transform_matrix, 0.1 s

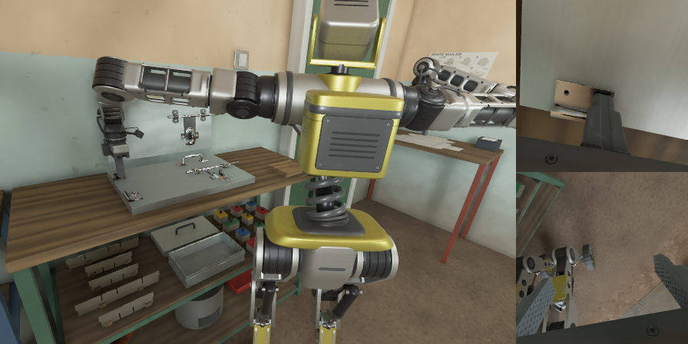R 291 -364 253, 0 0 -100, 0 -100 0, 110. L 259 655 44, 1 0 -100, -78 -63 -1, 0. Base. Camera -603 198 415, 93 -4 -36, -2 -100 6
right matrix: 1.000 0.001 0.001 0.291 0.001 -1.000 0.003 -0.364 0.001 -0.003 -1.000 0.253; gripper: 0.110
left matrix: 0.628 -0.778 0.015 0.259 -0.778 -0.628 0.002 0.655 0.007 -0.013 -1.000 0.044; gripper: 0.000
base: 0.000 0.000 0.000

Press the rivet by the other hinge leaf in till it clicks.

right matrix: 1.000 0.001 0.000 0.292 0.001 -1.000 -0.001 -0.362 0.000 0.001 -1.000 0.255
left matrix: 0.624 -0.781 0.003 0.259 -0.781 -0.624 -0.002 0.655 0.003 -0.001 -1.000 0.033
